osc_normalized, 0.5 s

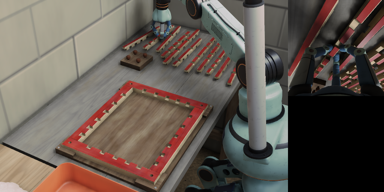R 541 -410 20, 1 0 -100, -100 -2 -1, 17, tips 0 -18 146, 14 9 146, -13 8 145. Base. Camera -245 1161 889, 40 -71 -58, -87 -49 0

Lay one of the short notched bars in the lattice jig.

[0.000, 0.000, 0.093, 0.000, 0.000, 0.000, 0.97, 0.000, 0.000, 0.000, 0.004, -0.006, 0.001, -0.008, -0.004, 0.003, 0.000, 0.000, 0.000]
